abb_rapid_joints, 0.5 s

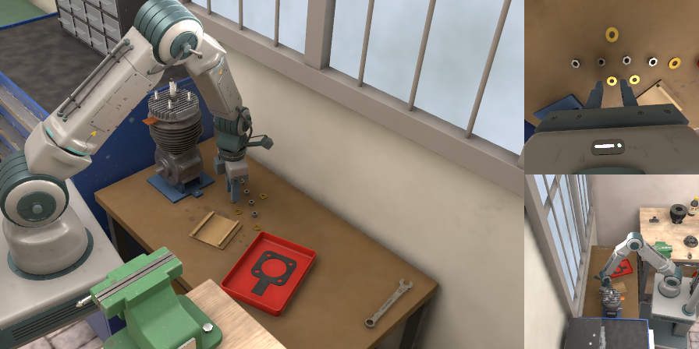R joints 9 44 20 112 -27 29 45, 525 59 30, 0 1 -100, -26 -97 -1, 31. Torso joints 502. Base. Camera -38 -881 943, 45 65 -61, 83 -56 2
MoveAbsJ [8.6,43.5,19.6,112.1,-27.2,29.0,44.9], vmax, fine, tool0;
g_MoveTo 31.4;
Set_torso [502.4];
Set_base [0.0,0.0,0.0];

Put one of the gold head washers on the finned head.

MoveAbsJ [8.1,44.3,18.9,112.2,-27.6,28.0,45.2], vmax, fine, tool0;
